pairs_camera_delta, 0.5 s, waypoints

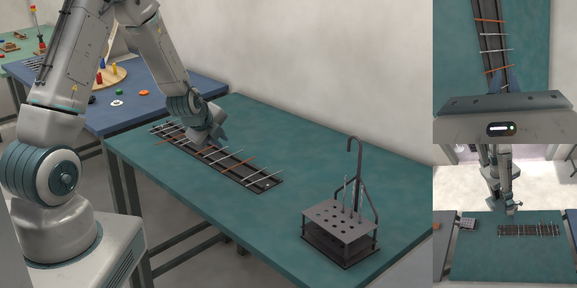R 13 -10 1329, 41 41 82, 60 -79 10, 13. Base. Camera 1522, -7 -88 -46

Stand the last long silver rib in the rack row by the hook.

position x=-78 y=-40 z=+109 rotation rx=-18.2 ry=-16.5 rz=-23.7 | base forward=+0 left=+0 turn_left=+0.0
